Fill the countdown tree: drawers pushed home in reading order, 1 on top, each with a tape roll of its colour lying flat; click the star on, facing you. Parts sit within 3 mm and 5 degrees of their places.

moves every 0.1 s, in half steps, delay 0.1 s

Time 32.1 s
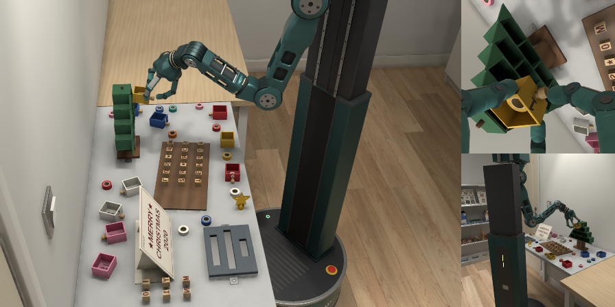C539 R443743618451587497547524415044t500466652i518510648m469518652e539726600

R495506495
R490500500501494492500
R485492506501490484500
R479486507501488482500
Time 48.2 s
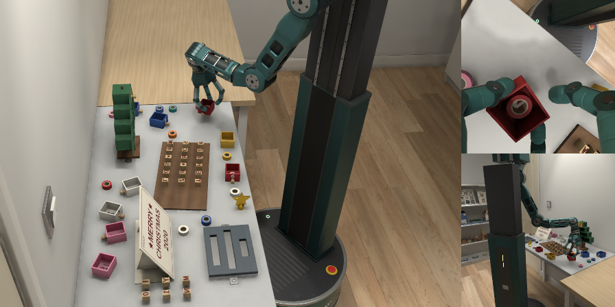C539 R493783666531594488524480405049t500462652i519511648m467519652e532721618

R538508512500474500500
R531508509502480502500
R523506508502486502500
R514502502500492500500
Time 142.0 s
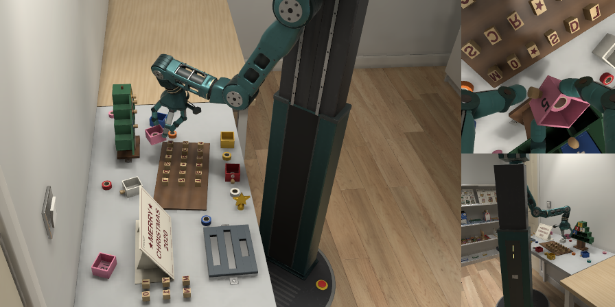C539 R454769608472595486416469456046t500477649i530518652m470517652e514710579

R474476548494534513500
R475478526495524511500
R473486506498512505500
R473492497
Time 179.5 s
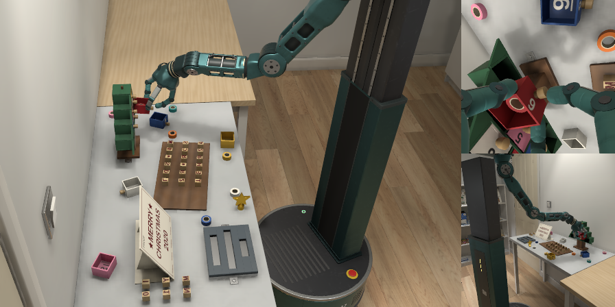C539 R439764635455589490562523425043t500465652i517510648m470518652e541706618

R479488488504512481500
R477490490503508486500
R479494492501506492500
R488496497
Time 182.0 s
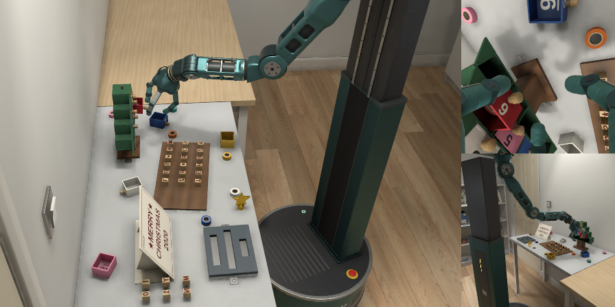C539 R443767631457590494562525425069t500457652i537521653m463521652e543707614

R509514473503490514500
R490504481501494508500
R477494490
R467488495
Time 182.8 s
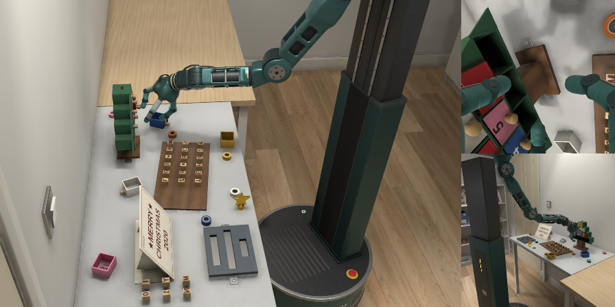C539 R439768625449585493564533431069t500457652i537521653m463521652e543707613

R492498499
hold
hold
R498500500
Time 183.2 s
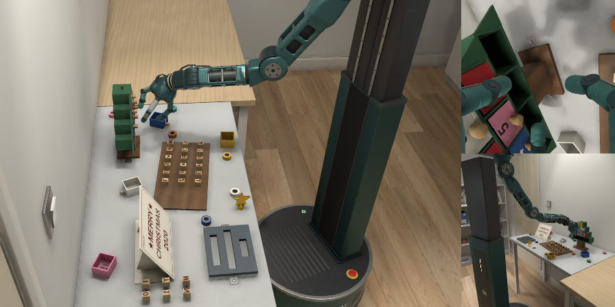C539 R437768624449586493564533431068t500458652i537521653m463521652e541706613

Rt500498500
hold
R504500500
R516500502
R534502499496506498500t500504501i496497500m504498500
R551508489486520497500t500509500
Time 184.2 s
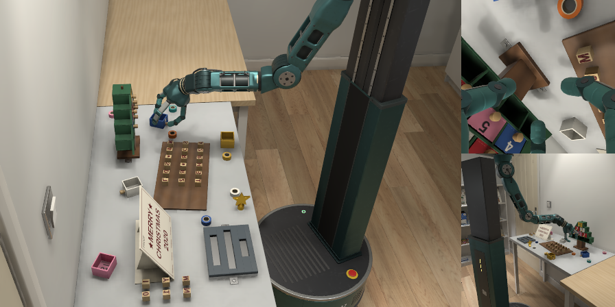C539 R451770619449585491543517411057t500464652i532518653m467519652e553712610

R568524437459576496500t500506498i493496498m508496498
R568522433463576496500t500501500i499499500m501499500
R571520431465578495500t500504500i496498499m504498499
R569520431468578497500t500498501i503502501m498501501
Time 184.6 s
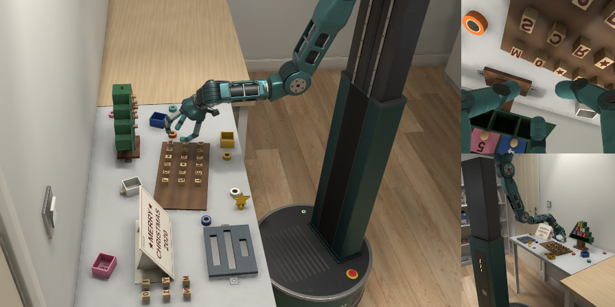C539 R465775606446584495490487401045t500469651i526515651m473515652e559714604

R569520431470578497500
R567518431471576495500
R566516433473574493500
R564514433475574492500t500499500
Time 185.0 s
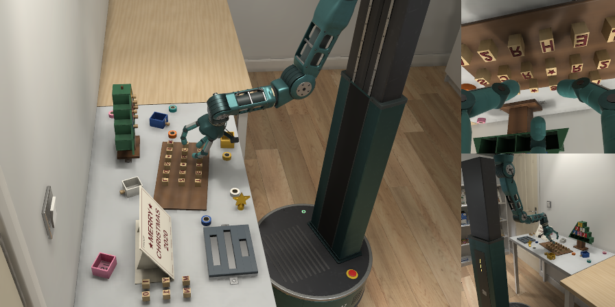C539 R479778593447584505444469423048t500468652i528516652m472516652e560714599

R564510435477572490500
R564510437479572488500
R564508439480574484500
R564506437482576480500
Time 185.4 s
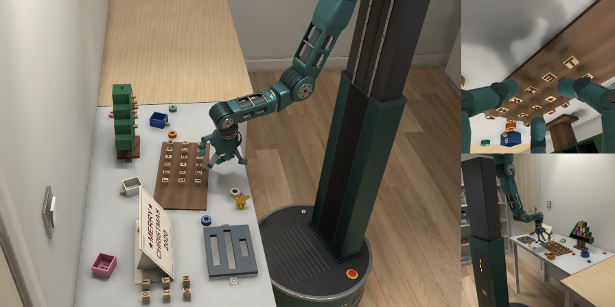C539 R495781578459589519410464476050t500467652i529517652m472516652e559713595

R562504441484574478500
R559504448485570475500
R548504457487560475500
R537508470490548479500
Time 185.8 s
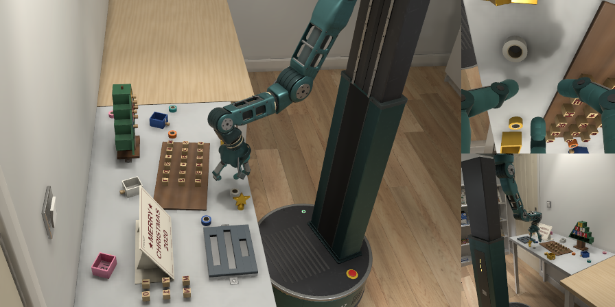C539 R509783566485596524407478530050t500467652i529517652m472516652e557711592

R522516484493530487500
R510524497497512494500
R500522502
R498512502
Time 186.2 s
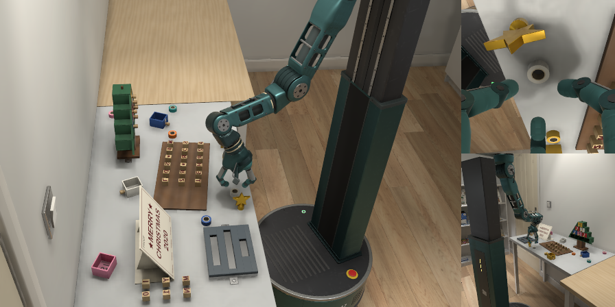C539 R515786562501598521415489552050t500467652i529517652m472516652e555710591

hold
hold
hold
R500516504
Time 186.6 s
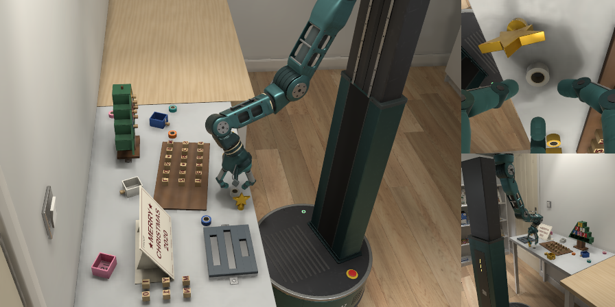C539 R515787562501598521415489552050t500467652i529517652m472516652e554710591

R501532508498500500500
R501538508
R501534506t500502500i498499500m502499500
R501528506t500505500i496498500m504498500
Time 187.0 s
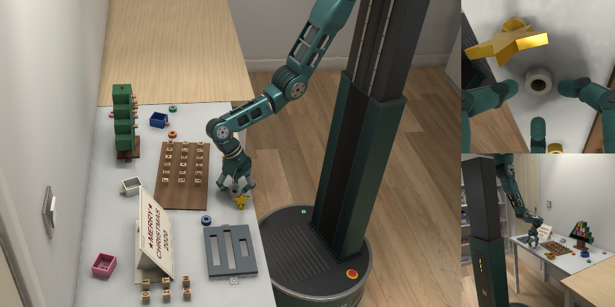C539 R515793563501598521415490552050t500467652i529517652m472516652e553710591

R500520504
R500510502t500503499i496498499m504498499
Rt500501500i499499500m501499500
Rt500502500i497498499m503498499
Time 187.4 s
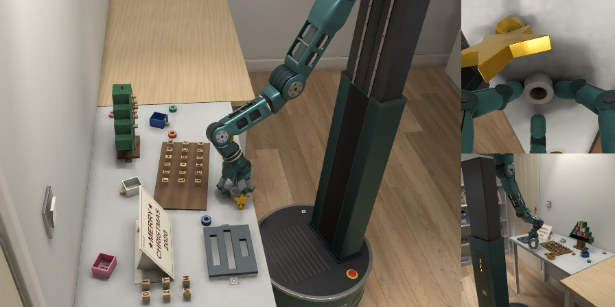C539 R515797564501598520415490552040t500472652i524514652m476514652e551709590

Rt500505499i493496498m507496498
Rt500501500i499500500m501499500
Rt500499501i502501501m502499501
Ri501501501m498501501
Rt500503499i496497499m503498499
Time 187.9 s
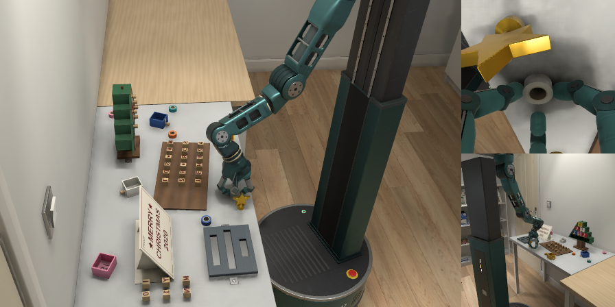C539 R515797564501598520415490552035t500473652i523513652m479512651e551709590

Rt500507498i491495497m508496497
hold
Rt500506498i493496497
Rt500506498i493496497
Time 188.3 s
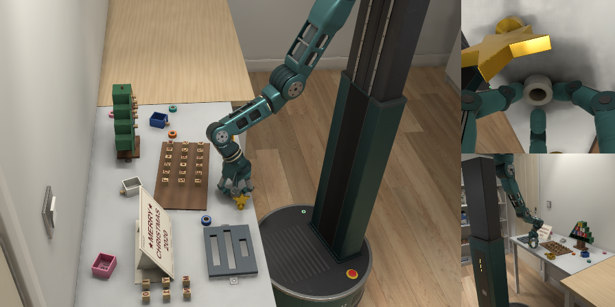C539 R515797564501598520415490552028t500475652i521512652m485509650e551709590

hold
hold
R500490498
R500476498
R498460504500502500500
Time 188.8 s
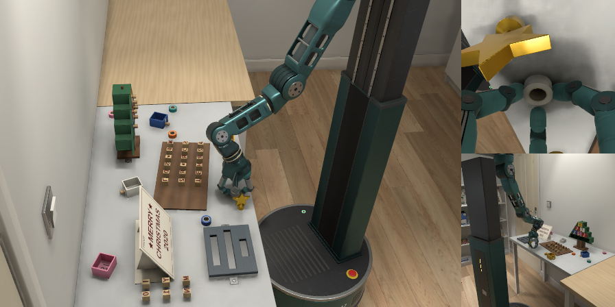C539 R515797564501598520415490552027t500475652i521512652m487508649e551709590

R497446508500510498500
R494430505500532498500
R494422499500554500500
R497426488502572502500
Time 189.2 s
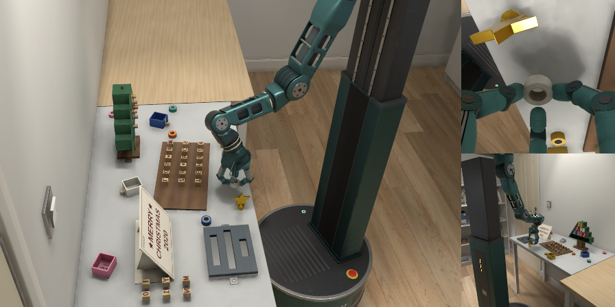C539 R515785565503598520421490561027t500475652i521512652m487508649e556711594

R498434480502578500500
R500446478500572498500
R498458482500560498500
R499478490500534500500
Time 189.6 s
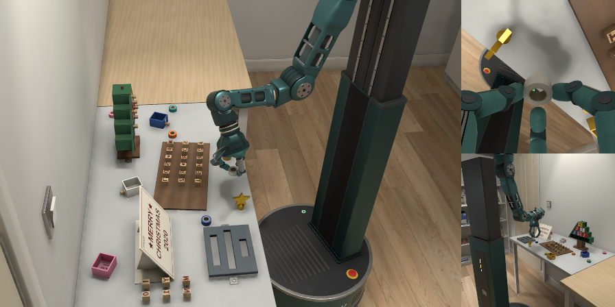C539 R514771561513598516463490592027t500475652i521512652m487508649e560713597

R500492496500512500500
hold
hold
R500502500
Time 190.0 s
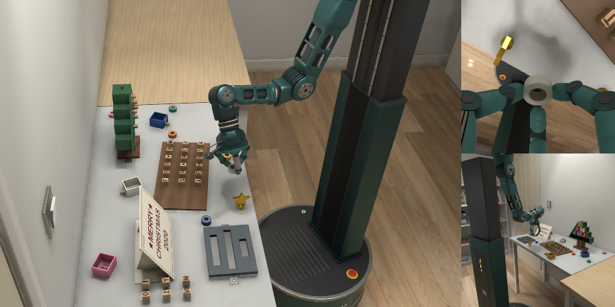C539 R514768560516598514478490597027t500475652i521512652m487508649e561714598

R500510500e500510500
R500526500e500528500
R500540500e500542500
R500542500e500544500
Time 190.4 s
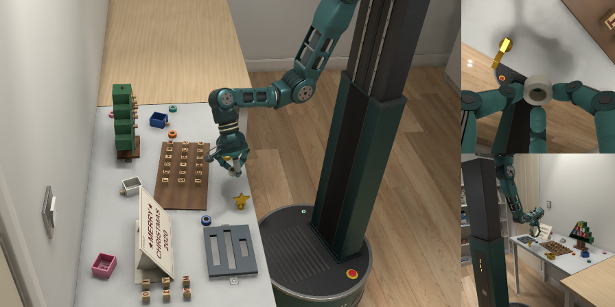C539 R514771560515598514477490597027t500475652i521512652m487508649e561716598

R498534500e500536500
R500518500e500520500
hold
hold
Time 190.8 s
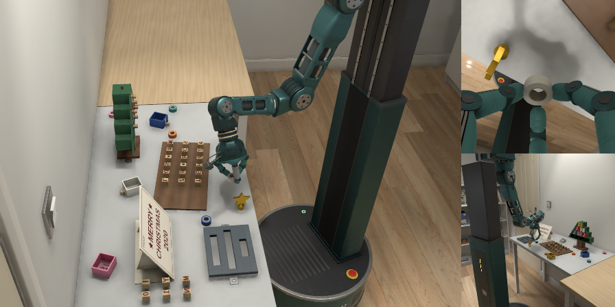C539 R514778560516598514477490597027t500475652i521512652m487508649e561724598

hold
hold
hold
B504500497
B515500491
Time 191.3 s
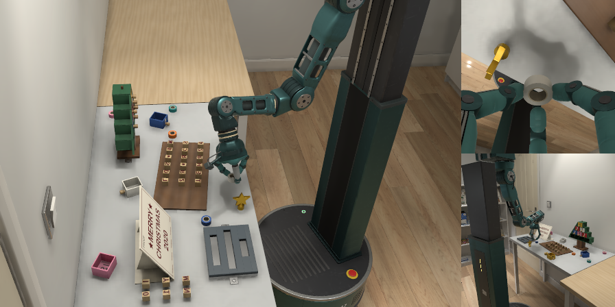C539 R514778560516598514477490597027t500475652i521512652m487508649e561724598

B528500482
B541499474
R490506497 B551498467
B558498463
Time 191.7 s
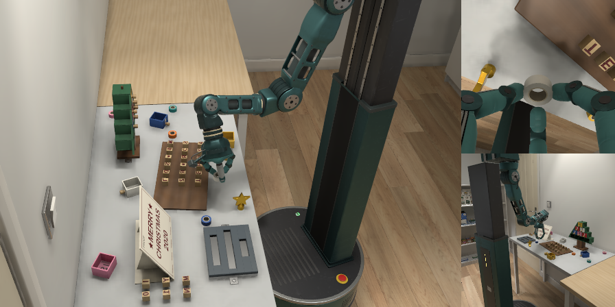C539 R499777560516598513483490598027t500475652i521512652m487508649e550724595

B562498461
B563498460
B561498461
B555498465
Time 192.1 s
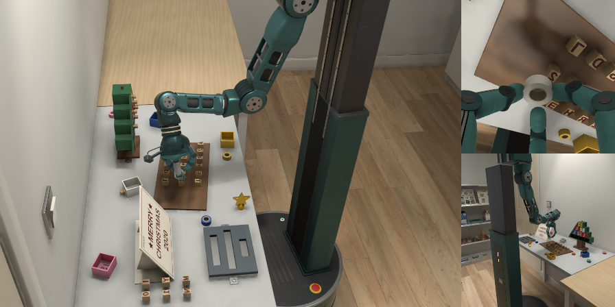C539 R468778563518598511495490599027t500475652i521512652m487508649e524724592

B547498470
B536499478
B524499487
B511500494
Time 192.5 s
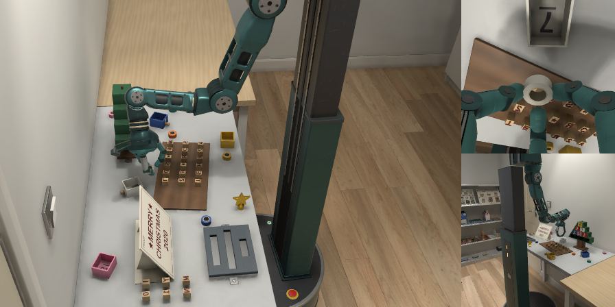C539 R446778567519598510503490599027t500475652i521512652m487508649e502724591

hold
hold
hold
hold
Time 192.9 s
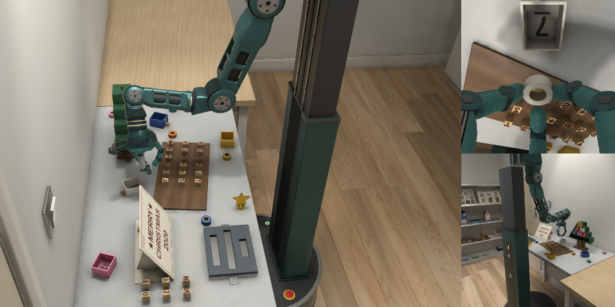C539 R445778567519598509504490599027t500475652i521512652m487508649e500724591

hold
R485500495
R472500489
R459500483
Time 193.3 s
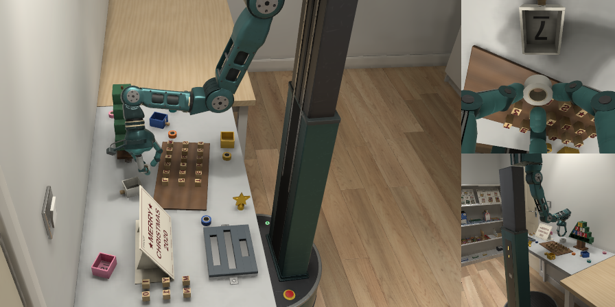C539 R444778567519598509504490599027t500475652i521512652m487508649e499723591

R452500482
R457500484
R465500488
R474498489
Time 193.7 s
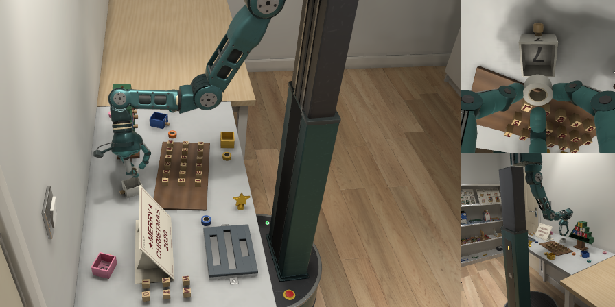C539 R434778563519598510504490599027t500475652i521512652m487508649e489719589

R482498492
R490498495
hold
hold
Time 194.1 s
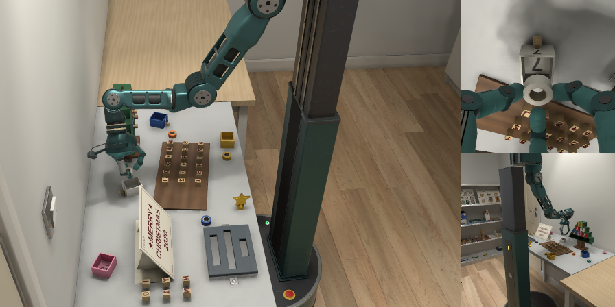C539 R430778562519598509504490599027t500475652i521512652m487508649e485717587

hold
R508518503500498500500
R513532506
R513538506
